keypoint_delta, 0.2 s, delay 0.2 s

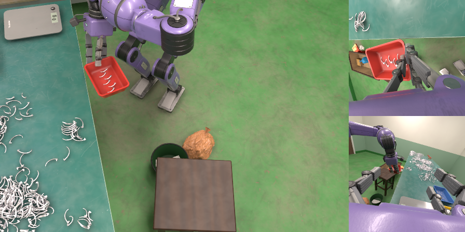R -419 774 1132, 36 7 -93, -93 -2 -37, 128. L -224 963 829, -9 90 -42, -46 34 82, 6. Camera 1771, 5 85 53, 100 -6 0

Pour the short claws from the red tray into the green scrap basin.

R500500500 L555572488516499494515503505
